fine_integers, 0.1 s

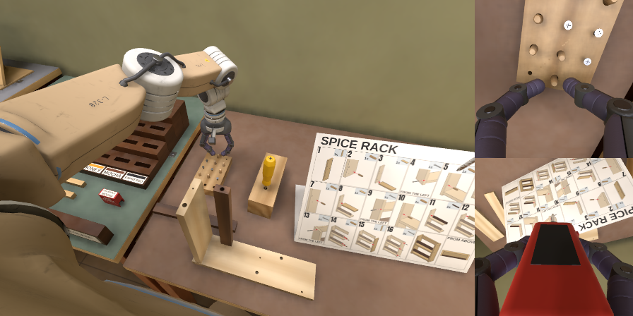R 448 -147 444, 25 0 -97, 10 99 3, 34, tips 0 -26 145, 0 25 146. L 507 371 58, 0 1 -100, -49 87 1, 18, tips 0 18 146, 0 -17 147. Base. Camera 89 42 618, 57 35 -74, 52 -86 0
44849,-14655,44403,1513,28864,261,3440,0,-2624,14452,0,2476,14562,50735,37097,5825,8025,-30360,-110,1837,0,1775,14583,0,-1721,14678,0,0,0

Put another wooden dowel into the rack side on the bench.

44795,-14677,44489,1510,28866,257,1942,0,1327,12439,0,-2706,11071,50775,37038,4861,8013,-30384,-110,1825,0,1785,14583,0,-1685,14615,23,7,1
